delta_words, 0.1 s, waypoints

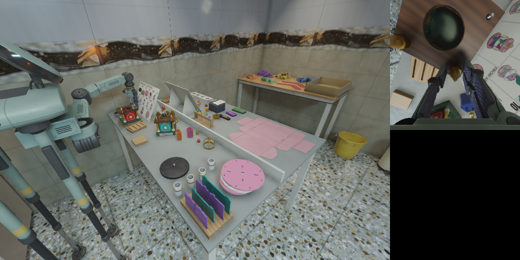R -538 514 1306, 0 100 0, 38 0 92, 34. Base. Camera 663, -2 51 86, 100 4 0

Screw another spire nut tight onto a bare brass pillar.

R up 1 ccw 38 B499501500
